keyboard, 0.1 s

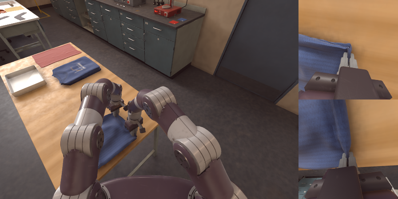R -95 751 405, -11 99 -11, 72 16 68, 9. L -223 750 542, -16 99 -5, 72 15 68, 8. Base. Head 0 48. Camera 1571, 0 74 67, 100 0 0

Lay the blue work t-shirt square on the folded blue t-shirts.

R> r5 i1 l1 x4 L> r5 l1 x3
